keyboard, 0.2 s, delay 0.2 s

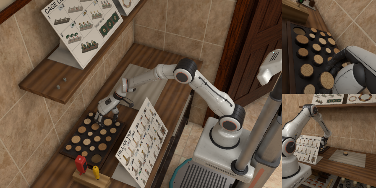R -197 1483 1110, -4 100 -2, -91 -4 -40, 55, tips 21 28 177, 34 104 178, 9 104 178, -15 61 80, -31 60 72. Base. Camera 1523, 1 74 67, 100 -1 0

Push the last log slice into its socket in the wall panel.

> d4 r21 w10 k1 e2 z11 thumb 0 1 0 ring 0 1 4 little 0 -1 5
